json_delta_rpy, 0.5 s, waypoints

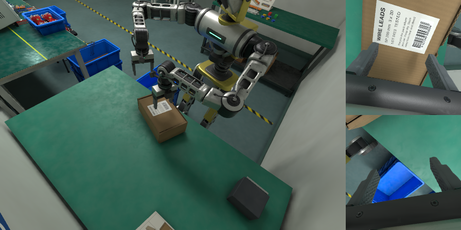R 396 -206 183, 0 0 -100, 93 -36 1, 85. L 429 23 150, 2 0 -100, -99 12 -2, 80. Base. Camera 791 448 787, -44 -42 -79, -77 63 9

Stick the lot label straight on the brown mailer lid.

{"right": {"position": {"x": -0.1, "y": 0.6, "z": 0.0}, "rotation": {"roll": -0.1, "pitch": 0.0, "yaw": 0.0}}, "left": {"position": {"x": -7.3, "y": 174.9, "z": 24.4}, "rotation": {"roll": 0.0, "pitch": 1.0, "yaw": 13.7}}, "base": {"forward": -0.1, "left": 0.0, "turn_left": 0.0}}
